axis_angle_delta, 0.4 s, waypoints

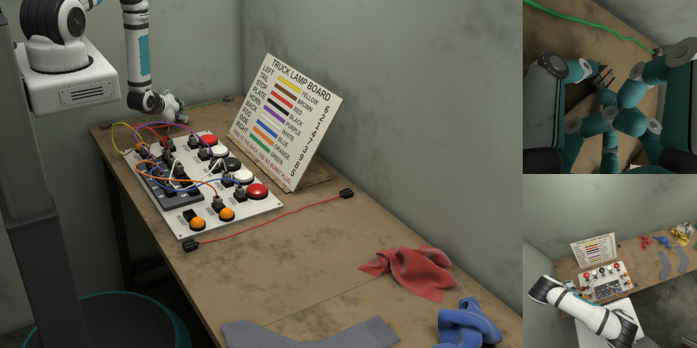R 477 360 33, 68 48 -56, 69 -68 25, 28, tips 0 -35 147, 25 -10 108, -4 -6 133, -14 20 147, 20 6 93. Base. Camera -132 -1307 894, 42 73 -54, 87 -49 1

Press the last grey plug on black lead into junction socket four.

position: 0.2 0.1 -1.1; rotation: -0.67 -0.61 0.43 0.1; gripper: 2.8; thumb: 0.0 0.0 0.0; index: 0.0 0.0 0.1; middle: 0.0 0.0 0.0; ring: 0.0 0.0 0.0; little: -0.1 0.0 0.1
base: 0.0 0.0 0.0
